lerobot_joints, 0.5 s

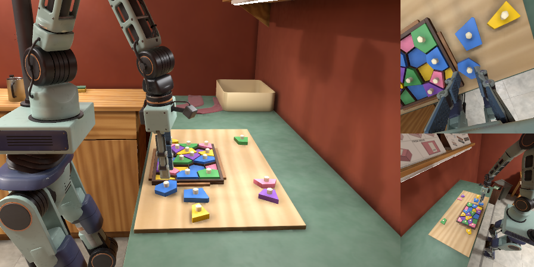R joints 38 20 8 132 10 28 -29, 352 -149 89, 7 11 -99, -17 -98 -12, 34. Torso joints 418. Base. Camera 386 -1007 477, 6 94 -32, 100 -6 2
{"j1.pos": 38.2, "j2.pos": 20.2, "j3.pos": 8.3, "j4.pos": 131.7, "j5.pos": 9.7, "j6.pos": 28.2, "j7.pos": -28.6, "grip.pos": 25, "t1.pos": 417.6, "forward.pos": 0.0, "left.pos": 0.0, "turn_left.pos": 0.0}

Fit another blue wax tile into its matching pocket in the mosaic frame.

{"j1.pos": 42.0, "j2.pos": 21.8, "j3.pos": 9.7, "j4.pos": 131.9, "j5.pos": 12.4, "j6.pos": 27.0, "j7.pos": -33.1, "grip.pos": 25, "t1.pos": 417.6, "forward.pos": 0.0, "left.pos": 0.0, "turn_left.pos": 0.0}
